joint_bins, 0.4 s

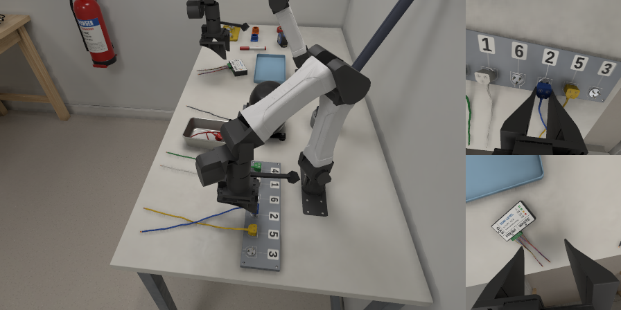R joints 0 29 69 85 88 3, 401 -293 119, -6 3 -100, 6 100 2, 75. L joints -30 -3 124 59 90 -30, 230 421 49, 0 -1 -100, 1 100 -1, 24. Camera 230 866 700, 9 -69 -72, -99 -12 -1

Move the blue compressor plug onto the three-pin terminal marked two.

128 128 128 128 128 128 255 127 128 130 124 128 128 48
